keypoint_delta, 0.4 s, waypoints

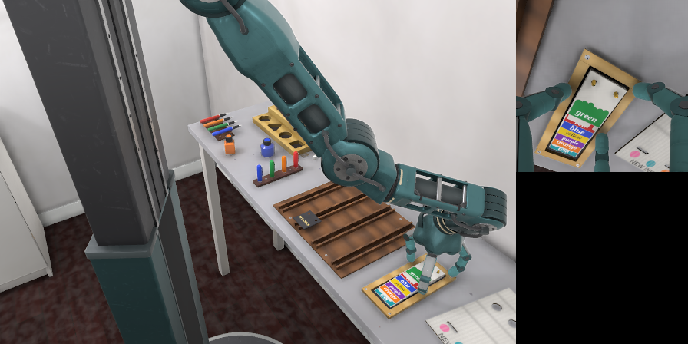R 333 729 618, 0 100 0, 48 0 -88, 84, tips 0 -50 153, 44 25 153, -44 25 153. Base. Camera 752, -3 58 81, 100 5 0

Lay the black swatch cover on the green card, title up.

R355473578559496527562487518t500500500i500500500m500500500 B500500500
